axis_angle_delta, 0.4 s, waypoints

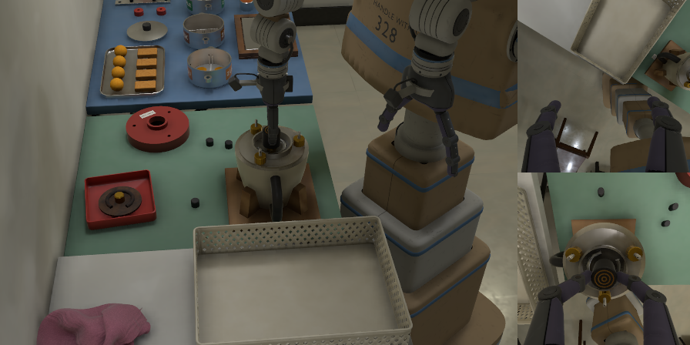R 333 -143 193, 0 0 -100, -60 -80 0, 32, tips 0 -24 146, 0 25 146. L 332 223 381, 0 0 -100, 0 -100 0, 126, tips 0 75 146, 0 -74 147. Base. Camera 1102 774 1103, -47 -59 -65, -78 63 0

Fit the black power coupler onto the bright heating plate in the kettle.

right position: 0.0 0.0 -1.0; rotation: 0.44 -0.88 -0.20 0.1; gripper: 1.7; thumb: 0.0 1.3 -0.4; index: 0.0 -1.9 -0.6
left position: 0.0 0.0 0.0
base: 0.0 0.0 0.0
